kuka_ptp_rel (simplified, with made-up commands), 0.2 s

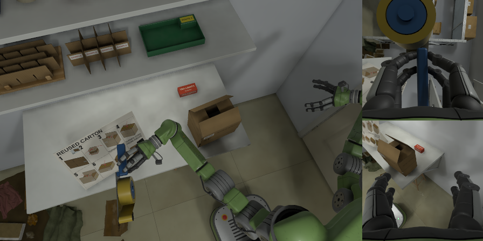R joints 43 -20 85 60 109 -135 83, 511 -322 379, 61 55 -57, 67 -74 0, 126, tips 18 -74 146, 18 74 147, -18 74 147, -18 -74 146. L joints 19 18 47 34 -52 -111 -64, 493 607 384, -34 94 -3, -2 3 100, 15, tips 19 14 146, 18 -17 146, -18 -16 146, -18 15 146. Torso joints 805. Base. Camera 203 478 1335, 39 -16 -91, -36 -93 1

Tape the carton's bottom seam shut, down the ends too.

R: PTP_REL {A1 0.29, A2 0.03, A3 0.04, A4 -0.17, A5 0.33, A6 -0.20, A7 -0.04}
L: PTP_REL {A1 -0.12, A2 -0.44, A3 0.38, A4 0.36, A5 0.00, A6 -0.17, A7 -0.14}
L: GRIP(0.4)
SET_base({forward 0.1, left 0.4, turn_left -0.02})
